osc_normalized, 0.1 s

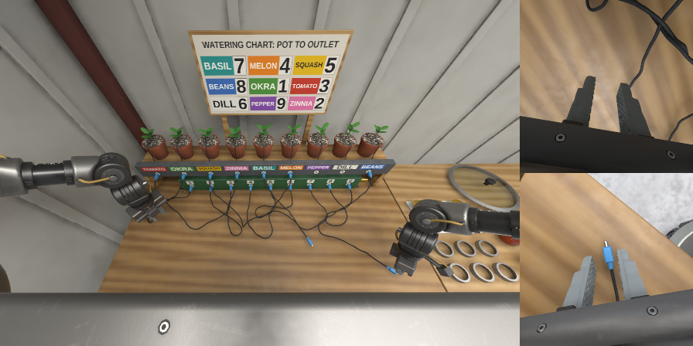R 245 -519 66, -22 -26 -94, -78 63 0, 27. L 420 405 133, 7 8 -99, 77 -64 0, 27. Base. Head 0 52. Camera 125 0 781, 62 0 -79, 0 -100 0

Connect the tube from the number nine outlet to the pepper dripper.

[-0.003, 0.001, -0.020, -0.008, 0.008, 0.000, 0.51, 0.000, 0.000, 0.000, 0.000, 0.000, 0.000, 0.52, 0.000, 0.000, 0.000, 0.000, 0.000]
